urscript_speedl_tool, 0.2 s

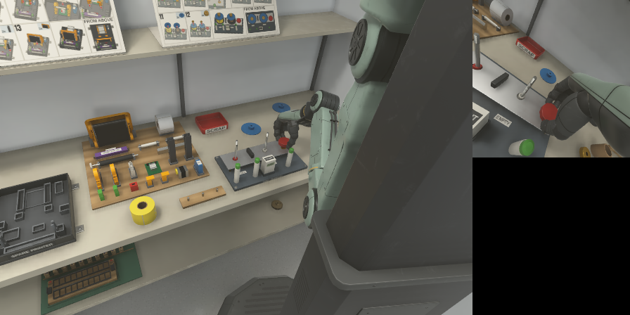R 226 684 874, 0 100 0, -43 0 90, 37, tips 20 28 148, 32 83 150, 8 85 149, -13 52 67. Base. Camera 747, 4 67 75, 100 -6 0

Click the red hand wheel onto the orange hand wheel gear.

speedl(in_tool([0.004, -0.001, -0.008, 0.00, 0.00, 0.00]), a=5)
rq_move(205)
set_thumb([-0.005, -0.052, 0.026])
set_index([0.004, 0.028, 0.010])
set_middle([0.003, 0.019, 0.010])
set_ring([0.000, 0.000, 0.000])
set_base([0.000, 0.000, 0.00])
